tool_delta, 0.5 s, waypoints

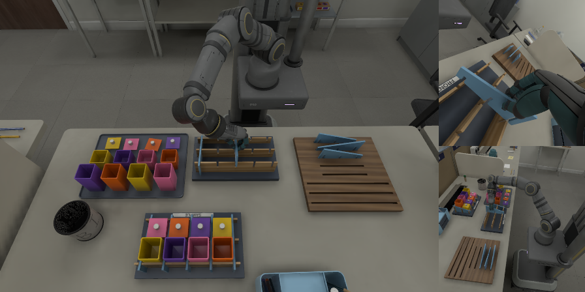R 47 579 381, 8 100 0, 100 -8 0, 0, tips 13 34 103, 20 44 105, 5 44 105. Base. Camera 694, -1 83 55, 100 1 0

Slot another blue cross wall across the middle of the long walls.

R500499515t507538474i494479488m498478484 B500500500
